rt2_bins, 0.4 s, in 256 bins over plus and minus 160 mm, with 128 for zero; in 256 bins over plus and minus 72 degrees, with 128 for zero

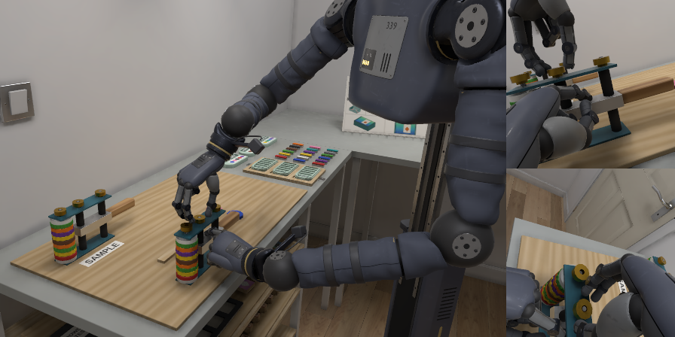R 471 -75 997, 0 -1 -100, 95 30 0, 30, tips 14 23 124, 24 68 125, 6 68 125, -10 43 56, -22 42 51. L 416 -59 893, 4 -69 -73, -64 54 -54, 0, tips 33 -78 94, 29 -110 121, 6 -40 64, -10 -37 59, -22 -38 54. Camera 623 767 1423, -29 -89 -35, -96 29 4

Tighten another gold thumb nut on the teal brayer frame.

0 127 128 127 128 128 199 178 128 129 128 128 128 128 128 128 128 128 125 134 128 126 134 128 128 128 128 128 128 255 128 128 128 127 128 127 128 128 128 128 128 128 128 128 128
